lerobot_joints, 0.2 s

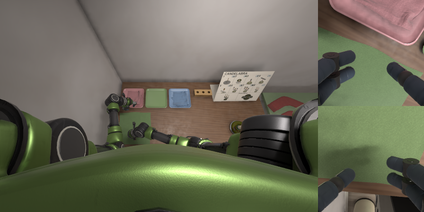R joints -68 -1 76 29 -42 130, 210 180 91, 5 2 -100, 19 -98 -1, 39, tips 0 -29 145, 12 28 147, -12 28 147. L joints 15 -7 89 41 -77 86, 438 244 129, 7 1 -100, 35 -93 1, 39, tips 0 29 145, 12 -28 146, -12 -28 147. Torso joints 832. Base. Head 0 69. Camera 88 1 1051, 36 0 -93, 0 -100 0
{"right_j1.pos": -68.1, "right_j2.pos": -1.1, "right_j3.pos": 76.1, "right_j4.pos": 28.6, "right_j5.pos": -41.6, "right_j6.pos": 130.4, "right_grip.pos": 31, "right_thumb_x.pos": 0.0, "right_thumb_y.pos": -28.8, "right_thumb_z.pos": 145.1, "right_index_x.pos": 11.5, "right_index_y.pos": 27.7, "right_index_z.pos": 146.6, "right_middle_x.pos": -11.5, "right_middle_y.pos": 27.6, "right_middle_z.pos": 146.8, "left_j1.pos": 15.1, "left_j2.pos": -6.8, "left_j3.pos": 88.6, "left_j4.pos": 41.4, "left_j5.pos": -76.9, "left_j6.pos": 86.2, "left_grip.pos": 31, "left_thumb_x.pos": 0.0, "left_thumb_y.pos": 28.9, "left_thumb_z.pos": 145.4, "left_index_x.pos": 11.5, "left_index_y.pos": -27.6, "left_index_z.pos": 146.4, "left_middle_x.pos": -11.5, "left_middle_y.pos": -27.6, "left_middle_z.pos": 146.8, "t1.pos": 831.8, "forward.pos": 0.0, "left.pos": 0.0, "turn_left.pos": 0.0, "pan.pos": -0.1, "tilt.pos": 68.7}

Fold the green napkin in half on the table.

{"right_j1.pos": -74.7, "right_j2.pos": 2.6, "right_j3.pos": 67.6, "right_j4.pos": 19.7, "right_j5.pos": -33.6, "right_j6.pos": 148.9, "right_grip.pos": 31, "right_thumb_x.pos": 0.0, "right_thumb_y.pos": -28.8, "right_thumb_z.pos": 145.1, "right_index_x.pos": 11.5, "right_index_y.pos": 27.4, "right_index_z.pos": 146.5, "right_middle_x.pos": -11.5, "right_middle_y.pos": 28.2, "right_middle_z.pos": 146.7, "left_j1.pos": 14.4, "left_j2.pos": -4.8, "left_j3.pos": 82.0, "left_j4.pos": 41.0, "left_j5.pos": -80.5, "left_j6.pos": 77.9, "left_grip.pos": 31, "left_thumb_x.pos": 0.0, "left_thumb_y.pos": 29.0, "left_thumb_z.pos": 145.3, "left_index_x.pos": 11.5, "left_index_y.pos": -27.7, "left_index_z.pos": 146.4, "left_middle_x.pos": -11.5, "left_middle_y.pos": -27.7, "left_middle_z.pos": 146.7, "t1.pos": 831.8, "forward.pos": 0.0, "left.pos": 0.1, "turn_left.pos": 0.0, "pan.pos": -0.1, "tilt.pos": 68.7}
